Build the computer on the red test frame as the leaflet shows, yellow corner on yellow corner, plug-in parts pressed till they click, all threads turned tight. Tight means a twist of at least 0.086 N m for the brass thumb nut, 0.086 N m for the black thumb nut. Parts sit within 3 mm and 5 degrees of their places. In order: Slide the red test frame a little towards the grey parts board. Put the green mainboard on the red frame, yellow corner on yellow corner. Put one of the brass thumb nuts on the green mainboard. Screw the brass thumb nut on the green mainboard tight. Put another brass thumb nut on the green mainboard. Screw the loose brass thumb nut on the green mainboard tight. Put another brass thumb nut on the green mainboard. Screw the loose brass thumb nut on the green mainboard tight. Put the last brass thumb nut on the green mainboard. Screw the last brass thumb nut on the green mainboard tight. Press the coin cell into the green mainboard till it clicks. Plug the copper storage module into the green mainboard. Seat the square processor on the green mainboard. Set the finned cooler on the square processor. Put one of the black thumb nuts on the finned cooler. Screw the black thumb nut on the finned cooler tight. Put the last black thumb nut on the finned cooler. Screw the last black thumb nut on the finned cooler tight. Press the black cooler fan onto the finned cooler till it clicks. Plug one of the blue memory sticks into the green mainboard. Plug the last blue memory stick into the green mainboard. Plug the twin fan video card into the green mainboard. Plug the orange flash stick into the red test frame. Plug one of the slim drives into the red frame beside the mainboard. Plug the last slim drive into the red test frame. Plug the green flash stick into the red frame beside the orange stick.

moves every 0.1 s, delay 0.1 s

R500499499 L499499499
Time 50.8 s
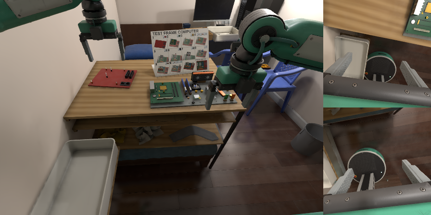C544 R549577328500600500600500508110e635537298 L446562377500600500600500508110e388521305 E495544

E510501
E534502
L500499498 E568505
E601507
E621509
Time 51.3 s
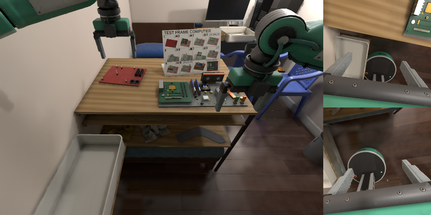C545 R560577322500600500600500497110e642537282 L463562382500600500600500497110e397521316 E502544

E626509
E612508
E582506
hold
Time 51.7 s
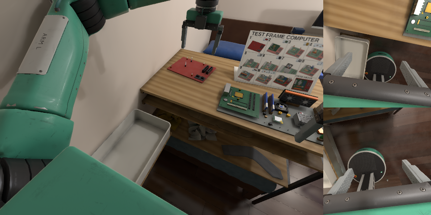C547 R599576281500600500586500449110e651536206 L542561380500600500586500449110e453520354 E531546

hold
hold
hold
hold
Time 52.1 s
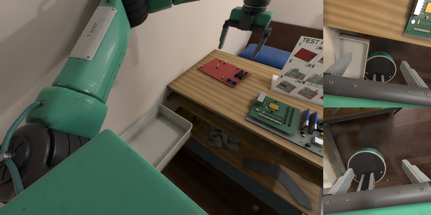C548 R606576264500600500577500436110e646536182 L566560371500600500577500436110e474520360 E540547

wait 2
R498497500 L499497500
R498491500e500493502 L499492500e503494500
R499485500e500485502 L499485499e502486500
R499482499e500482501 L498481499e502483500
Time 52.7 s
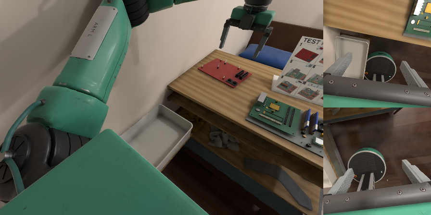C548 R606576264500600500577500436110e645535182 L566560371500600500577500436110e474518360 E540547

R498486499e500487501 L498486499e502488500
Le503495500
hold
hold
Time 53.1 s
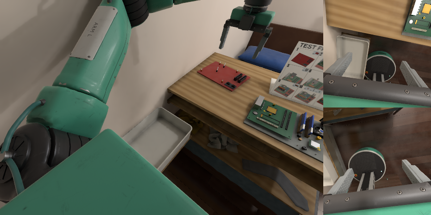C547 R606576264500600500577500436110e646536182 L566560371500600500577500436110e474520360 E540547

R499499499
hold
L498498499 B501500499
B505498496
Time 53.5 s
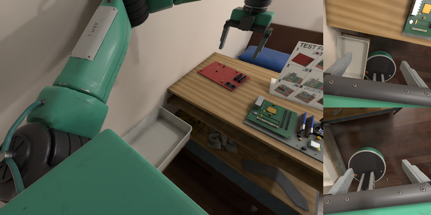C548 R606576264500600500577500436110e645536182 L566561371500600500577500436110e474520360 E540547

B512496489
B520492482
B528489475
B535487469
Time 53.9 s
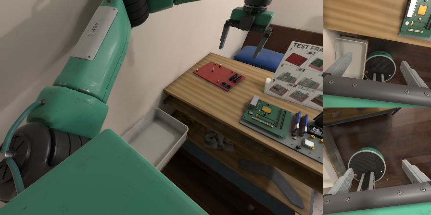C547 R606576264500600500577500436110e647536182 L567560372500600500577499436110e476520360 E540547

B541485463
B547482458
B551480454
B554478451
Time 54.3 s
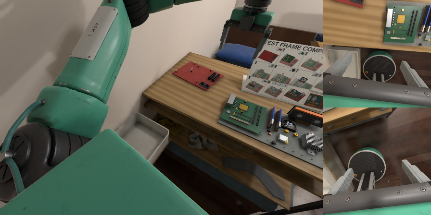C548 R606576264500600500577500436110e646536182 L567560371500600500577500436110e475520360 E540547

B557477449
B558477448
B558477448
B557477449
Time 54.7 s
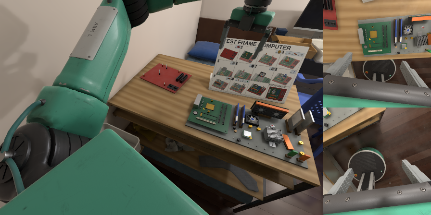C548 R606576264500600500577500436110e645536181 L566560371500600500577500436110e474519360 E540547

B555478451
B552479453
B547481457
B542484462
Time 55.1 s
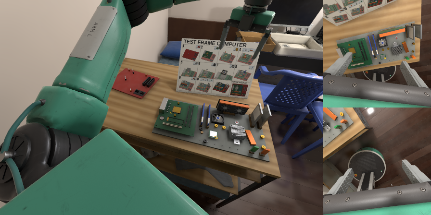C548 R606576264500600500577500436110e645536181 L566560371500600500577500436110e474519360 E540547

B536487467
B529489473
B522491480
B515494487
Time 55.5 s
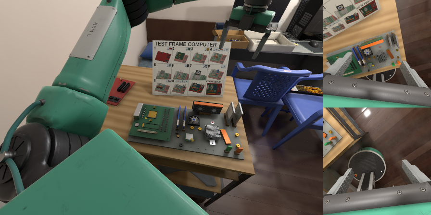C548 R605576263500600500577500436110e645536181 L566560371500600500577500436110e473519360 E540547

hold
hold
hold
hold
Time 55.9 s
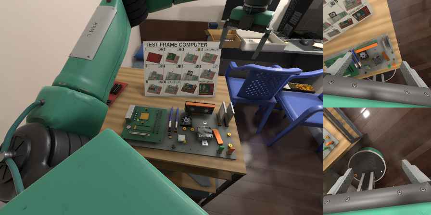C548 R605576264500600500577500436110e645536181 L566560371500600500577500436110e474519360 E540547

hold
hold
hold
hold
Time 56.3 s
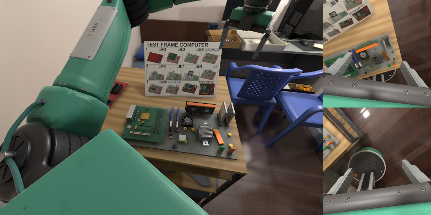C548 R606576264500600500577500436110e645536182 L566561371500600500577500436110e474520360 E540547

L488502502500499500460
L478506505500498500460
L463512510500498500462
L452517513500497500500
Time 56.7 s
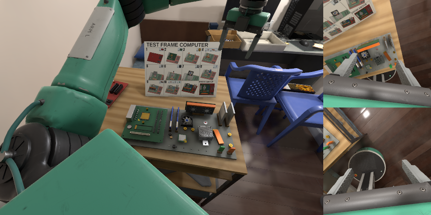C547 R606576264500600500577500436110e645536182 L562562372500600500578500437078e470520361 E540547

L444521514500496500500e448513509
L441523515500496500500e445513506
L440523515500496500500e444516503
L440524515499495500500e445518500
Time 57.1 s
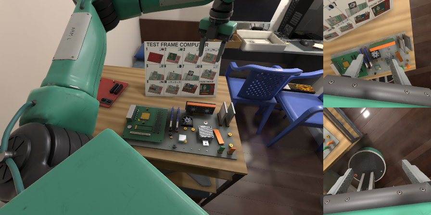C548 R606576264500600500577500436110e646536181 L541570378500600500581500441062e449525365 E540547

L440525515499495500500
L441525515500496500500
L441525515500496501500
L441525515500496501500
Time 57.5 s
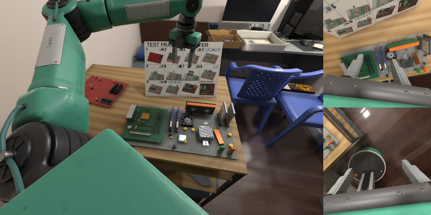C548 R606576264500600500577500436110e646536181 L516581385501600500584499446062e425534364 E540547

L441525515500496500500e455519485
L441525515500496500500
L441525514500495500500
L442525514500495501500
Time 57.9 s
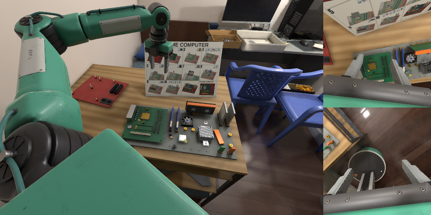C548 R606576264500600500577500436110e646536182 L492592392501600500587499451062e405543357 E540547

L442526515500496501500
L442526515500496501500
L442526514500496500500
L443526514501496500500
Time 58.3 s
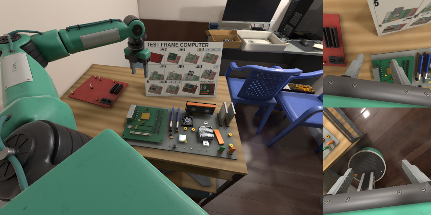C548 R606576264500600500577500436110e646536182 L465605399500600499591499458062e386554345 E540547

L443527514501495501500
L443527514500495501500
L446527514500496500500
L452526512501497500500
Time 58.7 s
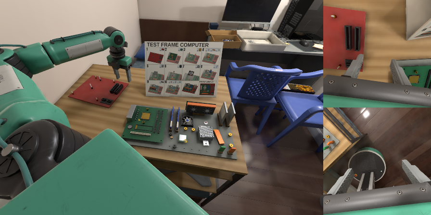C548 R606576264500600500577500436110e646536182 L444615405500600500593500463062e379558338 E540547

L464521508501497501500
L476516505
L489508502
hold
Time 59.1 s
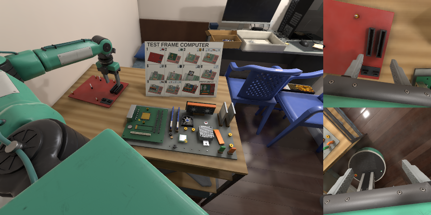C548 R606576264500600500577500436110e646536182 L427626409500600500594500467062e375560333 E540547

L500498499
hold
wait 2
L501497498
hold
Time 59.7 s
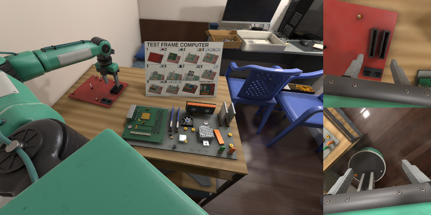C548 R606576264500600500577500436110e646536182 L427626410500600500594500467062e374560333 E540547

hold
hold
L501509503500499499500
L502520506
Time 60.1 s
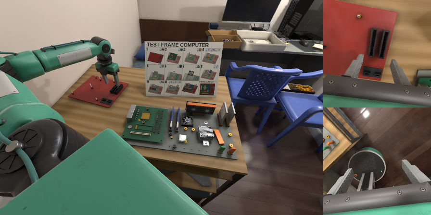C548 R606576264500600500577500436110e646536182 L427626410500600500594500467062e375560333 E540547

L502526504500499500500
L500524500
L500518499
L500512499
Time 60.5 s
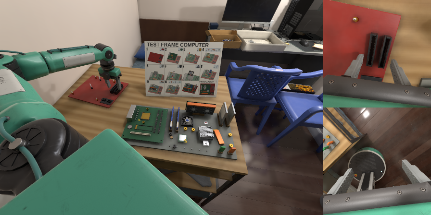C548 R606576264500600500577500436110e646536182 L427635411500600500595500468062e377559335 E540547

L500507498
L500504498
L500501499
hold
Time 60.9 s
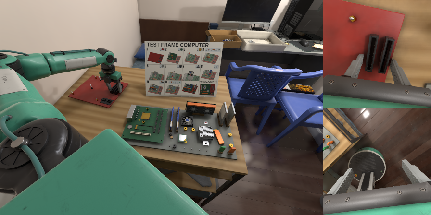C548 R606576264500600500577500436110e646536182 L427639411500600500595500468062e377559336 E540547

hold
hold
L500499499500500500460
L500499499500500500460
L500498499500500500460
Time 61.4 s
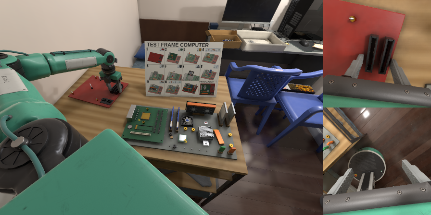C548 R606576264500600500577500436110e646536182 L427640411501600500595499468051e378559336 E540547

L500498499500500500490
L500498499500500500490
L500498499500500500490
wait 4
L503498498
L506498498
L511498497
L517498496
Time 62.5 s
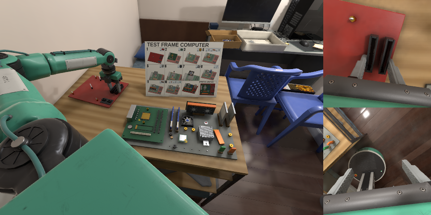C548 R606576264500600500577500436110e647536182 L428640411500600500595499468046e378559336 E540547

L523498494
L527498494
L528498494
L524498495
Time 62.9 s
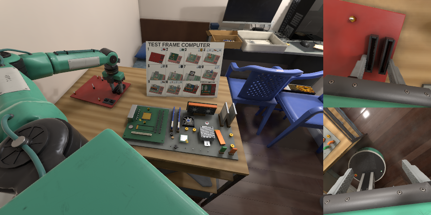C548 R607576264500600500577500436110e648536181 L432640411500600499595500468046e380559338 E540547

L520498496501500499500
L517498496
hold
hold
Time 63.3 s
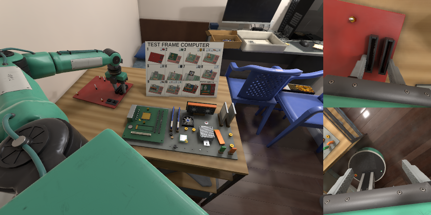C548 R607576264500600500577500436110e647536181 L436640410500600500595500469046e381559339 E540547

hold
hold
L500498499500500500500
hold
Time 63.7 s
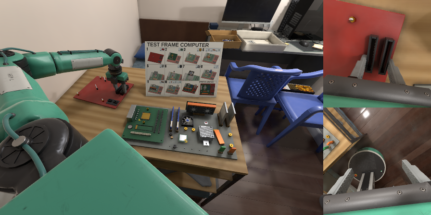C548 R607576264500600500577500436110e647536181 L437640410500600500595500469046e381559339 E540547

hold
hold
L499499499 B500500500
hold
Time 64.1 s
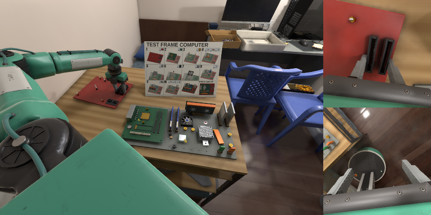C548 R606576264500600500577500436110e646536182 L436640410500600500595500469046e380559339 E540547

hold
hold
L500499499500500500516
hold
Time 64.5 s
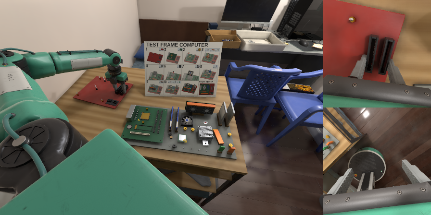C548 R606576264500600500577500436110e646536182 L436640410500600500595500469046e380559339 E540547

hold
hold
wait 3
L501497498500500500540
L503488497500501500540
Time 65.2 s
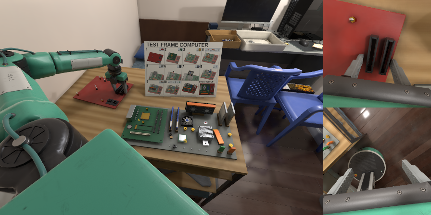C548 R606576264500600500577500436110e646536182 L436640410500600500595500469062e380559339 E540547

L507479495501504500540
L515473484501512500522
L524472472500521500500
L533476462500530500500
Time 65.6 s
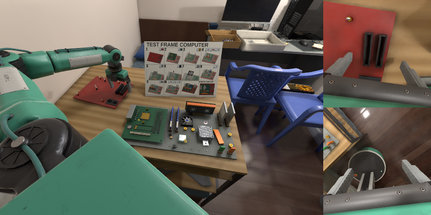C548 R606576264500600500577500436110e646536182 L439633407500600500592500461109e379559337 E540547

L538483456500536500500
L540490452500538500500
L541493451499539500500
L542496451499539500500
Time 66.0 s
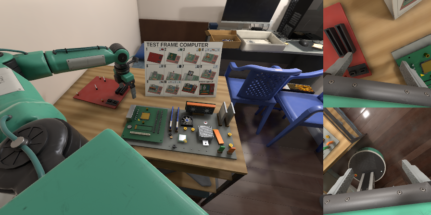C548 R606576264500600500577500436110e646536182 L454626390500600501564501423109e378559337 E540547

L542498451499539499500
L540500453500537499500
L536502458500533500500
Re500500501 L527504468500525500500e519495517
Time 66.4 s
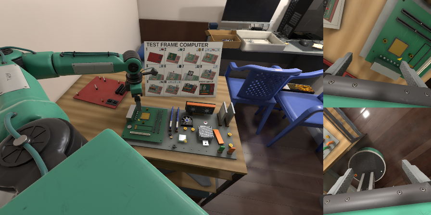C548 R606576264500600500577500436110e646536182 L471625370501600501513501401109e382558342 E540547

L518504478499518500500
L509502488499509499500
hold
hold
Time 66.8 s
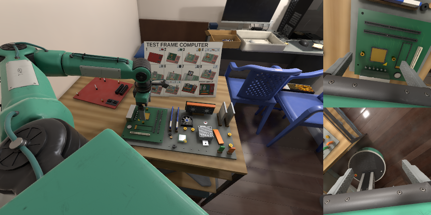C548 R606576264500600500577500436110e646536182 L479627361500600500485500401109e388557347 E540547

hold
hold
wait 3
L499500500
hold
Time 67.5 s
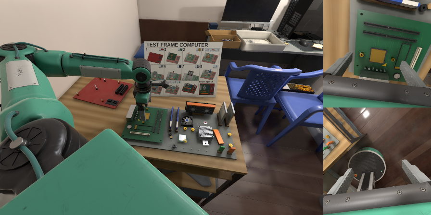C548 R606576264500600500577500436110e646536182 L479627360501600500485500401109e388557347 E540547

hold
hold
L496506497501500501500
L493514496
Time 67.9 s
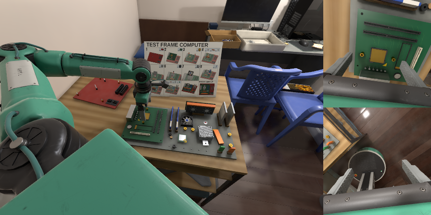C548 R606576264500600500577500436110e646536182 L479627361501600500485500401109e388557347 E540547

L494518497
L497517498
L499513499
L500509499
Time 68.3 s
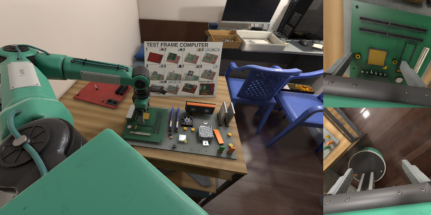C548 R606576264500600500577500436110e646536182 L477635360500600501485501401109e387558346 E540547

L500505499
L500503499
hold
hold
